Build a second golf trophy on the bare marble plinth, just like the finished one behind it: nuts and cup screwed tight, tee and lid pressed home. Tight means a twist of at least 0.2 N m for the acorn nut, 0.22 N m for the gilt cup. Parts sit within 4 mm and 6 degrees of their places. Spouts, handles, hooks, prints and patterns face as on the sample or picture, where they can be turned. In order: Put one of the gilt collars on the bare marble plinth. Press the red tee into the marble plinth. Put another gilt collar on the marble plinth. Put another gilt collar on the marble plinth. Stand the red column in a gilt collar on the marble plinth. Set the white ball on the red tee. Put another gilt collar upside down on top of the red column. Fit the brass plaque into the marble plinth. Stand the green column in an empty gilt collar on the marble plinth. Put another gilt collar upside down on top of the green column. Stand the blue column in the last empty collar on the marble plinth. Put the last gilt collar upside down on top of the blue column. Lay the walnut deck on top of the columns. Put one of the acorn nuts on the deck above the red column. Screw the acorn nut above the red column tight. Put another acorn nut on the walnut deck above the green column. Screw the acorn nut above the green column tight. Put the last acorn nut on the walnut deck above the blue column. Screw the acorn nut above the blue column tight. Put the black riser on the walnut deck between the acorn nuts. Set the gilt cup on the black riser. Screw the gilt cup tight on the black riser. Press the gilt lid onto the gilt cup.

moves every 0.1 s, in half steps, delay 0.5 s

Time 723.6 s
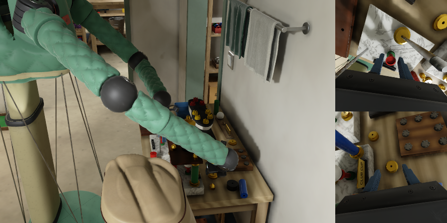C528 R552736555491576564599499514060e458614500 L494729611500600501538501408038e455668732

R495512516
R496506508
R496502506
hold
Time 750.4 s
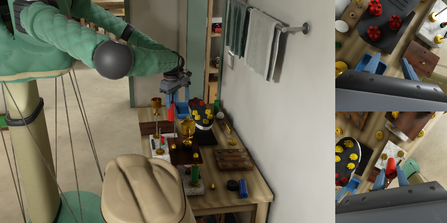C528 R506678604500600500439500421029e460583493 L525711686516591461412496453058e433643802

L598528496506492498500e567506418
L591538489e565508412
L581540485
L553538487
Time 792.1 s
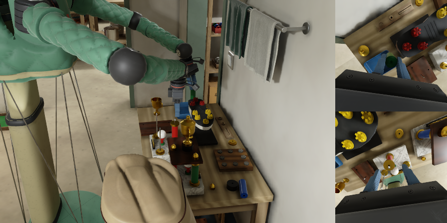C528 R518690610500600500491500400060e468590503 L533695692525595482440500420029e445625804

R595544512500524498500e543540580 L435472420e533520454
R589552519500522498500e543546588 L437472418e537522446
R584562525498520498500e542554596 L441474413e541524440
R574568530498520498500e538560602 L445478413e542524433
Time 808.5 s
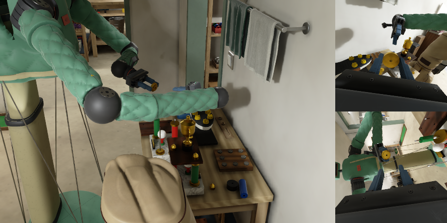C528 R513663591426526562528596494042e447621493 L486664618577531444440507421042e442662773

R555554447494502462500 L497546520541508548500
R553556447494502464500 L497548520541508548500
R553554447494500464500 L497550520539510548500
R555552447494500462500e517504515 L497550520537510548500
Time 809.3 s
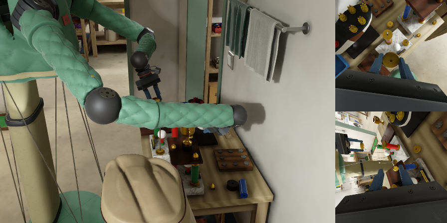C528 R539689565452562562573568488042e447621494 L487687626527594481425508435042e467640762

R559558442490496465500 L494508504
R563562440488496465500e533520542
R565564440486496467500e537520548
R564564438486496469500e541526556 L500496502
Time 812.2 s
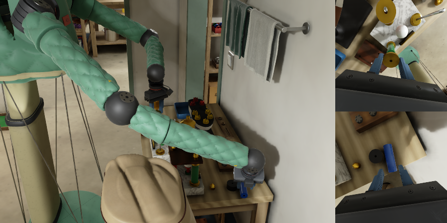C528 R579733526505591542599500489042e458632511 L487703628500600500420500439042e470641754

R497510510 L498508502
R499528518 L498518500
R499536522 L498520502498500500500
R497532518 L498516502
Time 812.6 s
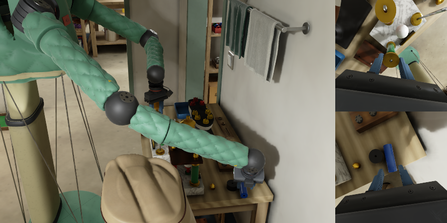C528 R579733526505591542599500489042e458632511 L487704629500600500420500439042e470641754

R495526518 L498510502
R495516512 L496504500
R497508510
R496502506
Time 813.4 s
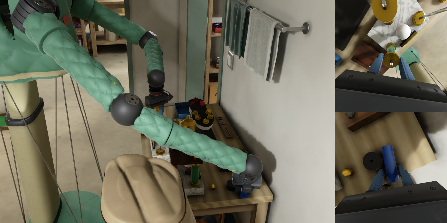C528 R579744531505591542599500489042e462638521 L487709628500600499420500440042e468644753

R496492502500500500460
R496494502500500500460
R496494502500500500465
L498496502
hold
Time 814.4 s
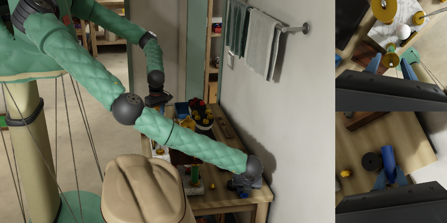C528 R580745531504590542599501489027e463638522 L487710628500600499420500440054e468644753

hold
R496492502
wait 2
R496472502 L498478502
R498448504498498496500e508480494 L496460504
R496422508497492488500e492470462 L493452514500496500500
R491404521499486482500e477468447 L488454529500492500500
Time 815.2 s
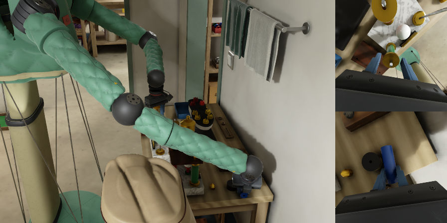C528 R580745531504590542599501489027e462638521 L487710628500600499420500439054e468644753

R484398533499482476500e469468442 L481462555500488500500
R481400543496480472500 L477472578500484500500
R479398551494476468500 L472482596500478500500
R475402554492474466500 L470490604500474500500e455492587
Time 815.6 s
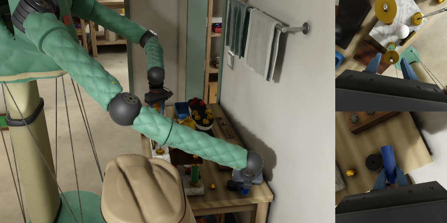C528 R580736532507591541600497491027e458633512 L487703630500600499421500439054e469642755

R471406552490472465500 L470494606500472500500e451488587
R469408552488470465500 L470494600500474502500e447488583
R465410552486470463500 L473496584502482502500e452490569
R459414553484470461500 L478498567502488500500e463488552
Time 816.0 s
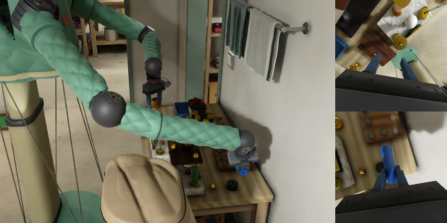C528 R577717539517590540598480504027e450626499 L483697642500600499427500431054e466639765

R453420553482470461500 L487500545500492500500
R449422557478468461500 L492500527500496500500
R443426557476470459500 L495498512
R437432556474472459500
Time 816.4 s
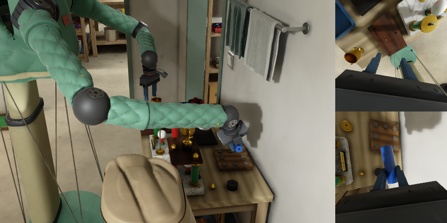C528 R571697551532587537586457527027e439618486 L477696664500600499442499419054e454637786

R429442556472472462500 L498498502
R423450557468472464500
R415460555466474464500
R413468553466476464500
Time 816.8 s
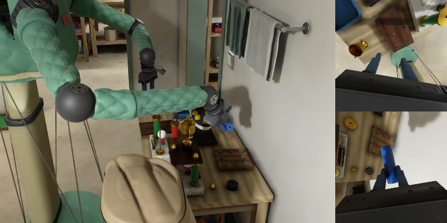C528 R560679563552579532557440556027e428609476 L475696672500600500446500416054e447635795

R409482547466478466500
R408492543466482468500 L498498502
R406504542466484470500
R404516538466484470500
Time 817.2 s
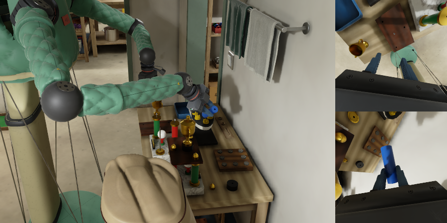C528 R544668575567570526527445579027e420607471 L475696672500600500446500416054e447635795

R406526532468486474500e486530505
R408532530469490476500e492534508
R407542526471492480500
R415548521475492481500
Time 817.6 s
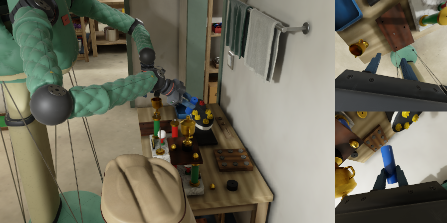C528 R526666584578560520506461592027e415609470 L475696672500600500446500416054e447635795

R435544516479494487500
R457536511486498493500
R478522505494498496500
R488512505498498498500
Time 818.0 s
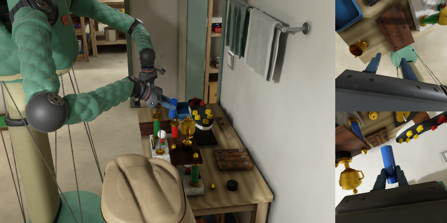C528 R506673591586548515492485599027e411615470 L475696672500600500446500416054e448635795

R494504502498500498500
hold
hold
hold
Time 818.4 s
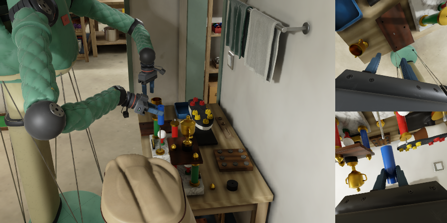C528 R494682593589543512487499599027e408623472 L475696672500600500446500416054e448635795

R498498502
R498504500
R498508500498500500500
R498508500
R498508502
R498508502
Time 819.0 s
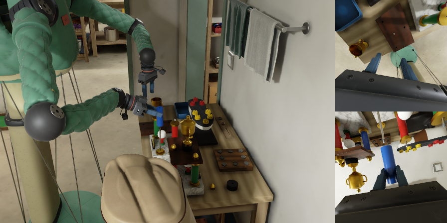C528 R493683594590542512487500599027e408624472 L475696672500600500446500416054e448635795

R498508502
R496508502
R498494502
hold
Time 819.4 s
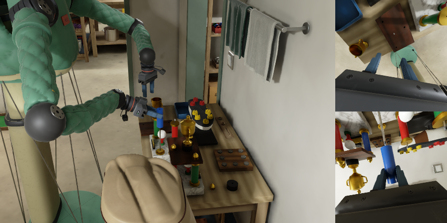C528 R494686593590543511487501599027e407625473 L475696672500600500446500416054e448635795

hold
hold
hold
hold
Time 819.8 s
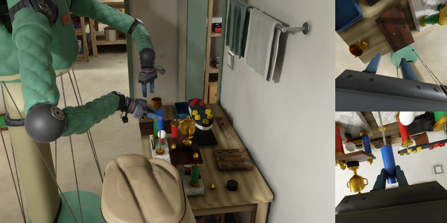C528 R494688593590543511487501599027e407626473 L475696672500600500446500416054e448635795

R500498500
hold
R500498502
R498498506
R496498506
R494498504
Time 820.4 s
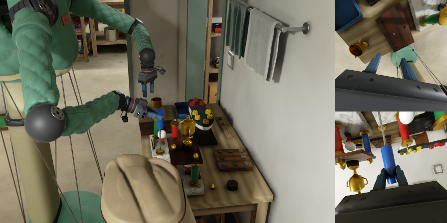C528 R494687593590543511487501599027e407626473 L475696672500600500446500416054e448635795

R494498500
R496498498
R500498498
R502498500
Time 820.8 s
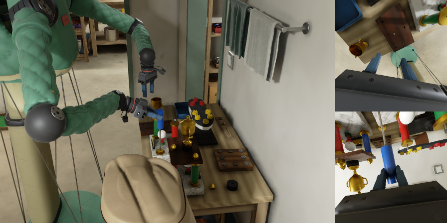C528 R494687593590543511487501599027e408626473 L475696672500600500446500416054e448635795

R500498502
R498500504
hold
hold
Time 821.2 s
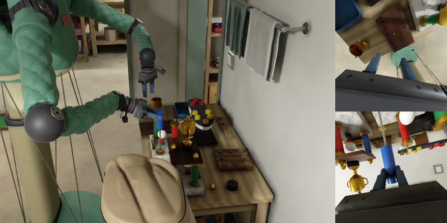C528 R494687593590543511487501599027e407625473 L475696672500600500446500416054e448635795

hold
R496508502
R496518500
R498512502
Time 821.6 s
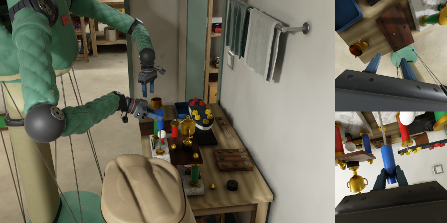C528 R494688593590543511487501599027e407626473 L475696672500600500446500416054e448635795

R498502502
hold
hold
R498512502
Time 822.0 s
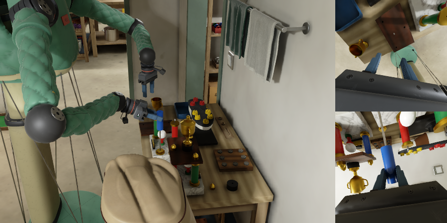C528 R494689593590543511487501599027e407626473 L475696672500600500446500416054e448635795

R498530502
R498548502
R498560502
R498572500
R498572502
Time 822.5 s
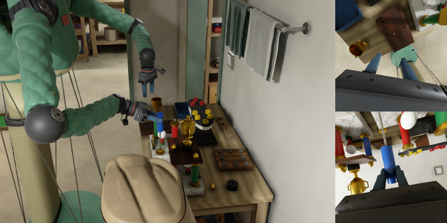C528 R494691593590543511487501599027e407627474 L475696672500600500446500416054e448635795

R498564502e509526517
R498546502
R498530502
R498522502
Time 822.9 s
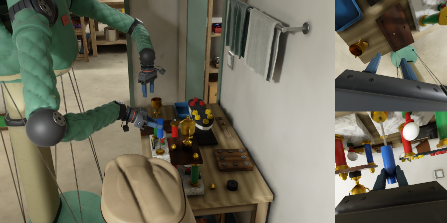C528 R494703593590542511487501599027e406634477 L475696672500600500446500416054e448635795

R498512502
R498506502498500502515
hold
hold
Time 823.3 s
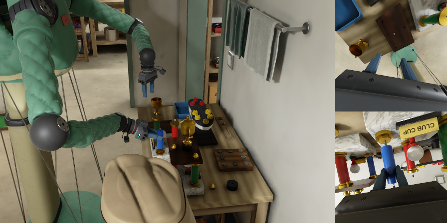C528 R494716593590542511487501599027e407639480 L475696672500600500446500416054e448635795

hold
hold
hold
R480488497 L503490482500502500505
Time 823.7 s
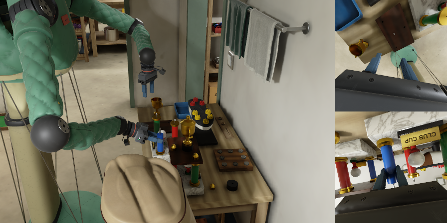C528 R494718593590543511487501599033e407640480 L475696672500600500446500416054e448635795

R462478494502500500500 L512482459500506500500
R455476489504502506500 L524476432500510500500
R459474480509504514500 L533474414500514500500
R472472468515510523500 L538476406500516500500
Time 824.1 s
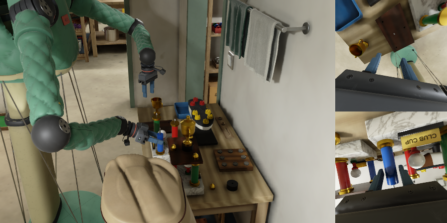C528 R494719593589543511487502599042e407640480 L475696672500600500446500416054e448635795

R487472457520516533500 L542480405500520498500e567494406
R499472450520520539500 L547486407500522498500e563490406
R503474448523524545500 L551492409498524500500e554492405
R505474450523528547500 L555500411498526500500e548492403
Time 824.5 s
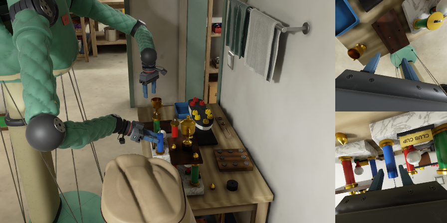C528 R486715591588546511488499599042e403634476 L479693661500600500441500419059e458637782

R507478451521530547500 L555508415500526498500
R507478451517532547500 L559516414500526498500
R507478451515534545500 L559526420498526500500
R507478451513538547500 L564536426498528498500
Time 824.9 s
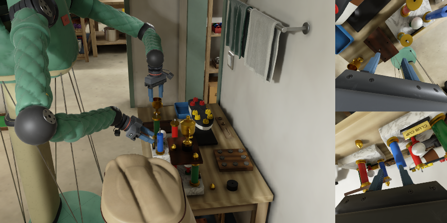C528 R484710581575565509504482598042e401620469 L489690639500600500429500429059e470635761

R507478451509538546500 L564544434500528498500
R509474449505538546500 L563554440500526498500
R511472445503538544500 L563562446498524498500e511504413
R511472447500534538500 L561572454498524498500
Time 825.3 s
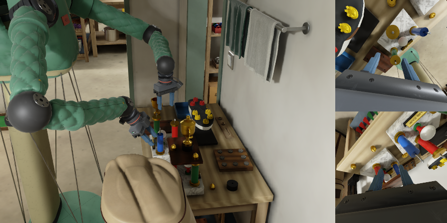C528 R486705570550586506534474590042e401608465 L502693620499600500417500445059e478634741

R511476453498526528500 L558576463500522498500
R508480467499516518500 L552586469500522498500
R503486482499508510500 L549588475498518498500
R500492492498504504500 L535578486498514498500
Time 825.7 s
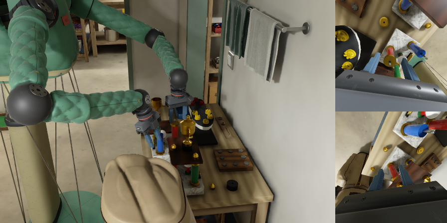C528 R489701558520598502566485574042e404603464 L516704605499600500407500463059e481634724

L522560495500510498500
L512542499500506498500e489510453
L504524502
L502506502
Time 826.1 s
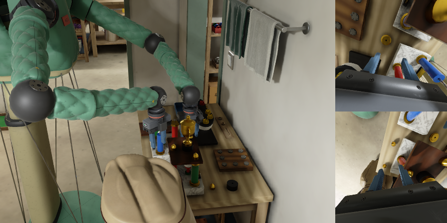C528 R491696549501600501578498562042e405601464 L529722596499600500402500479059e479639708

hold
hold
hold
hold
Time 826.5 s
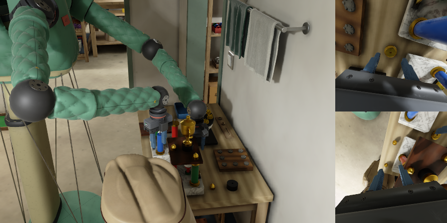C528 R491696548500600500579500561042e405601464 L533734594499600500401500485059e477641702

L496512502
L496526502
L496532502
L498532502
L496528502
L496518500
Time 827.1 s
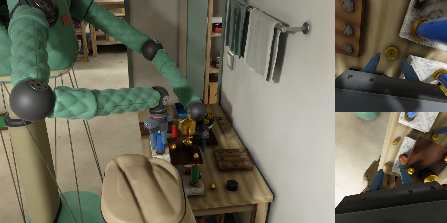C528 R491696548500600500579500561042e405601464 L534735594500600500401500485059e477641702

L498510502
L498504502
hold
hold
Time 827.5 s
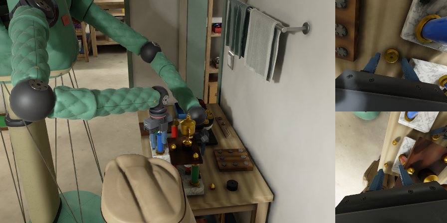C528 R491696548500600500579500561042e405601464 L533743594500600500401500485059e474645698

L496496502498500500460
L496496502498500500460
L498496502500500500460
L498496502500500500460
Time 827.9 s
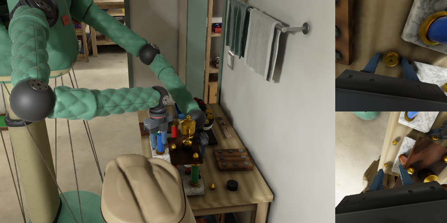C528 R491696548500600500579500561042e405601464 L533746594500600500401500485059e474646698

hold
hold
hold
hold
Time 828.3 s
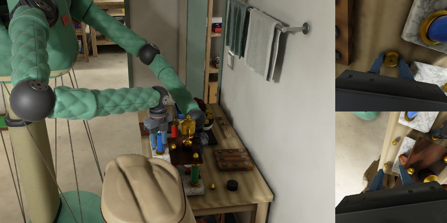C528 R491696548500600500579500561042e405601464 L533746594500600499401500485040e474646698

hold
hold
hold
L498494500
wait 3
L496474502
L494450502e514480501
L486422505e521470519
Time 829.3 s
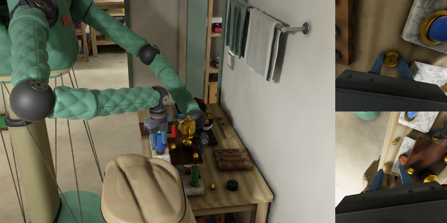C528 R491696548500600500579500561042e405601464 L533746594500600499401500485040e474646698

L472406508494498500500e518474537
L462400508476492501500e506490574
L455400511458486502500
L451406515446482503500
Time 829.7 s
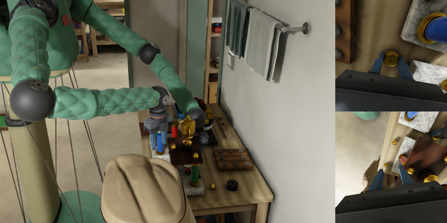C528 R491696548500600500579500561042e405601464 L533741594500600499401500485040e476644701

R498494506500500500518 L451412515438480506500
R497488522506500500500 L453416519434480508500
R497478546516498501500 L455422521434480510500e426562605
R495466576530496500500 L455426525435482512500e417564593
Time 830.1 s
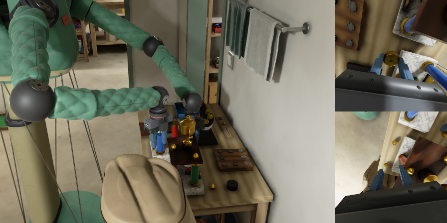C528 R491696548500600500579500561042e405601464 L526720595500599483402497479040e477641720

R494456599542496500500 L456430529433484514500e407568582
R495450611554494501500 L456434535433486516500e400568570
R495446617562494500500 L456436539433488518500
R495446615566494498500e506514506 L456438543435490518500
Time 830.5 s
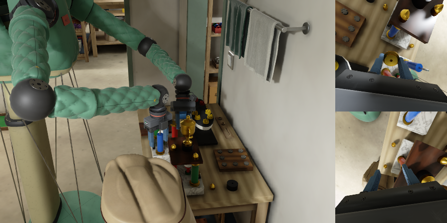C528 R491694553500600505579496561060e406601464 L516702599501581442407480471040e465652747

R493446611566494498500 L457440549437492518500
R494446605564494498500 L457444555439494520500e372582506
R496448602562496496500 L458446561439496520500e367582488
R496448602558498497500 L458448565443498517500e368578474
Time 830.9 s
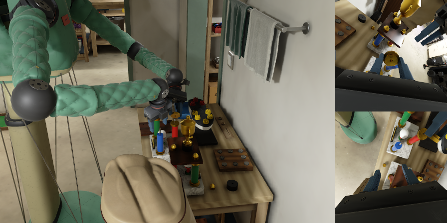C528 R490684576500591542576473559060e406602465 L507688606500546411413456477040e444666765

R495448611558498497500 L454452575447500515500e370570468
R496458596546498497500 L462460564459500512500e400550472
R497472578532498498500 L473472544472500508500e439530480
R497484554520500499500 L483482523484500505500
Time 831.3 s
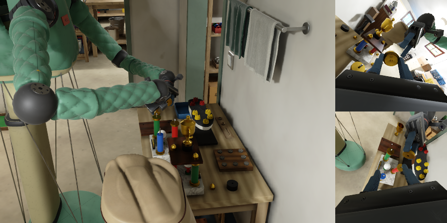C528 R490673598499563578573447544060e406607466 L498676617501504400422437497040e417681770

R498494530512500499500 L492490506492502502500
R497496516 L496494498494500500500
hold
L496496502500500500500
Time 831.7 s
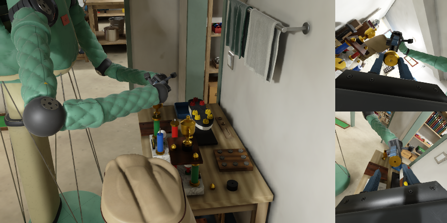C528 R490665616499536593571435526060e409619471 L491668629502476403428432515040e398690767

L496496504
hold
hold
hold
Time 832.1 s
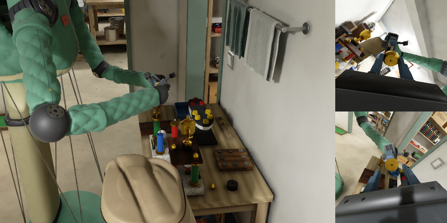C528 R490664622498529596571433521060e410626474 L490666630502470405429432520040e393693764

L498500500
hold
L498498502
hold
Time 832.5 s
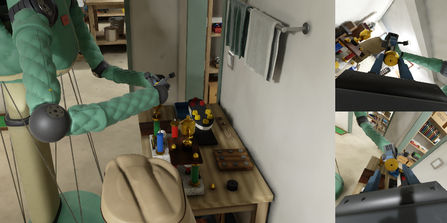C528 R490664622499529596571433521060e410626474 L489666630502471404429432520040e393693765

hold
R499502516500500498500
R498506530
R498508536
R498508536
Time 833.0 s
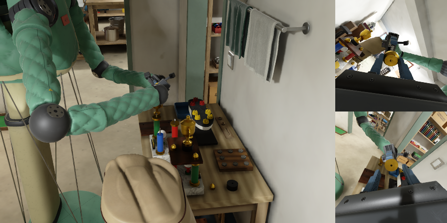C528 R490664622499529596571433521060e410626474 L490666630502471404429432520040e393693765

R496506530
R495504524
R497500516e513508509
R498498508e510504507
